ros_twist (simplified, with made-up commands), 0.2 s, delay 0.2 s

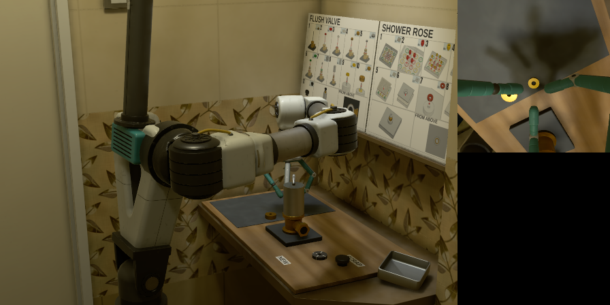R 553 182 47, -1 0 -100, 36 -93 0, 35, tips 0 -24 167, 21 12 168, -21 12 167. Camera -503 -1278 727, 49 83 -27, 86 -51 -2

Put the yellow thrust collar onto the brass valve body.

twist: {linear: {x: 0.001, y: 0.000, z: -0.004}, angular: {x: 0.00, y: 0.00, z: 0.00}}
gripper: {position: 0.036}
thumb: {thumb_x: 0.000, thumb_y: 0.000, thumb_z: 0.000}
index: {index_x: 0.000, index_y: 0.000, index_z: 0.000}
middle: {middle_x: 0.000, middle_y: 0.000, middle_z: 0.000}
